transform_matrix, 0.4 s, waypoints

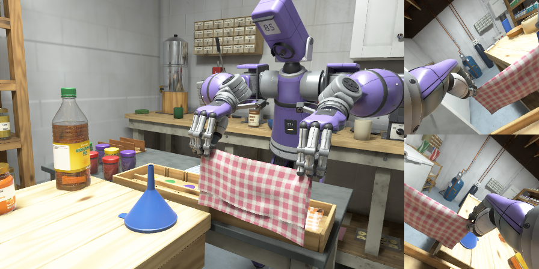R 755 21 176, 41 1 -91, 91 4 41, 0, tips 16 40 123, 22 54 125, 4 53 124, -12 48 122. L 754 240 175, 41 -1 -91, -91 2 -41, 0, tips 14 -41 125, 21 -53 126, 4 -56 123, -13 -49 122. Base. Camera 1295 364 333, -82 -54 -18, -55 83 3
right matrix: -0.043 0.913 0.406 0.755 0.999 0.041 0.013 0.021 -0.005 0.406 -0.914 0.176; gripper: 0.000; thumb: 0.016 0.040 0.123; index: 0.022 0.054 0.125; middle: 0.004 0.053 0.124; ring: -0.012 0.048 0.122
left matrix: -0.022 -0.914 0.406 0.754 -1.000 0.018 -0.013 0.240 0.004 -0.406 -0.914 0.175; gripper: 0.000; thumb: 0.014 -0.041 0.125; index: 0.021 -0.053 0.126; middle: 0.004 -0.056 0.123; ring: -0.013 -0.049 0.122
base: 0.000 0.000 0.000

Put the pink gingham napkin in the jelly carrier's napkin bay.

right matrix: -0.043 0.912 0.407 0.751 0.999 0.041 0.014 0.020 -0.004 0.407 -0.913 0.142; thumb: 0.016 0.050 0.119; index: 0.021 0.045 0.121; middle: 0.005 0.050 0.123
left matrix: -0.021 -0.913 0.406 0.749 -1.000 0.017 -0.013 0.240 0.005 -0.406 -0.914 0.141; thumb: 0.017 -0.059 0.118; index: 0.020 -0.040 0.121
